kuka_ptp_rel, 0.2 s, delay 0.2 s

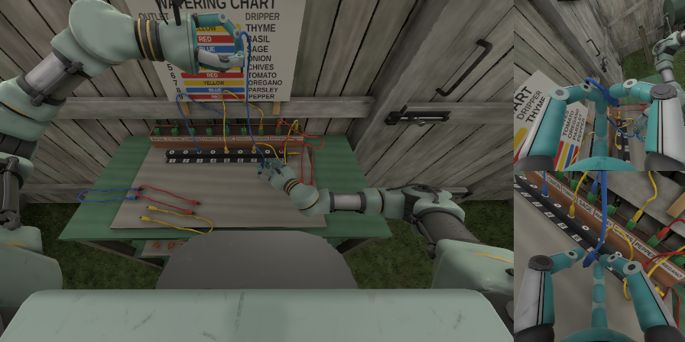R joints 52 38 -96 113 -15 -58 -152, 542 -43 89, 83 48 -28, 47 -88 -13, 17, tips 0 -34 147, 7 4 147, -7 3 146. L joints 85 47 -61 110 -73 42 -124, 506 27 500, 22 -96 -17, -98 -22 -3, 7, tips 0 24 131, 5 1 132, -5 0 131. Torso joints 425. Base. Head 0 53. Camera 101 1 632, 60 0 -80, 0 -100 0

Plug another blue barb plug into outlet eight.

R: GRIP(15.9)
L: GRIP(20.1)
